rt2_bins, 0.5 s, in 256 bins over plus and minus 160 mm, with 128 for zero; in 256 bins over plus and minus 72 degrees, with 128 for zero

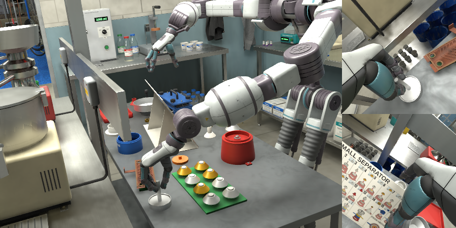R 618 -315 345, 0 0 -100, 100 0 0, 119, tips 21 -14 152, 30 130 154, 6 130 155. L 937 336 82, 0 0 -100, -96 27 0, 8, tips 21 -39 153, 34 -70 155, 9 -67 154. Base. Camera 1265 1349 716, -35 -88 -34, -91 40 -9

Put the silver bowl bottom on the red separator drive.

0 128 128 128 128 128 128 0 128 128 128 128 128 128 128 128 128 128 128 128 128 128 128 255 129 121 126 127 130 127 128 129 126 128 128 128
